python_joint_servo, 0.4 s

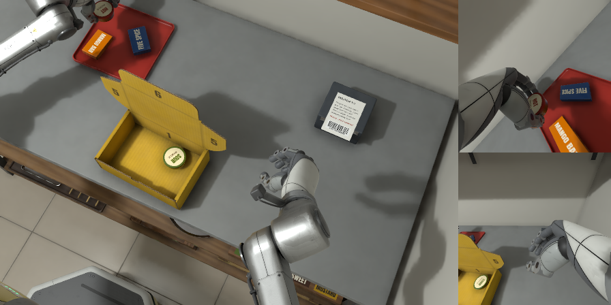R joints 63 111 -75 132 72 -22 81, 552 -394 276, 14 56 -82, 97 -25 -1, 22, tips 15 32 134, 25 70 136, 6 70 135, -11 70 131. L joints 52 29 -35 74 32 -63 22, 844 205 103, 14 4 -99, -96 26 -12, 51, tips 13 -18 134, 25 -84 135, 6 -86 135, -11 -79 131. Torso joints 749. Base. Camera 202 -469 1253, 33 16 -93, 42 -91 -1
right.servo_j([1.091, 1.938, -1.315, 2.303, 1.258, -0.392, 1.410])
right.gripper.move(0.022)
right.move_thumb(0.015, 0.032, 0.134)
right.move_index(0.025, 0.070, 0.136)
right.move_middle(0.006, 0.070, 0.135)
right.move_ring(-0.011, 0.070, 0.131)
left.servo_j([0.905, 0.512, -0.611, 1.288, 0.561, -1.094, 0.386])
left.gripper.move(0.051)
left.move_thumb(0.013, -0.018, 0.134)
left.move_index(0.025, -0.084, 0.135)
left.move_middle(0.006, -0.086, 0.135)
left.move_ring(-0.011, -0.079, 0.131)
torso.move(0.749)
base.move(0.000, 0.000, 0.000)

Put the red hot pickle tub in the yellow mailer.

right.servo_j([1.091, 1.937, -1.315, 2.302, 1.257, -0.392, 1.410])
right.move_thumb(0.016, 0.032, 0.133)
right.move_index(0.025, 0.070, 0.135)
left.servo_j([0.784, 0.644, -0.587, 1.651, 0.768, -1.198, 0.202])
left.gripper.move(0.036)
left.move_thumb(0.011, -0.026, 0.133)
left.move_index(0.024, -0.078, 0.135)
left.move_middle(0.006, -0.084, 0.134)
